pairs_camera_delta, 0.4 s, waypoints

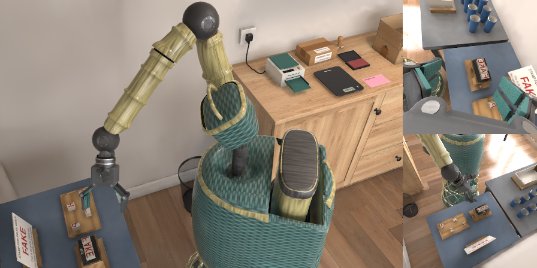R -316 246 1346, -5 99 12, -100 -5 5, 112. Camera 1324, 1 -72 -69

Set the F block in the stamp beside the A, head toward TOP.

position x=+8 y=-6 z=+1 rotation rx=+0.5 ry=+0.8 rz=+0.6
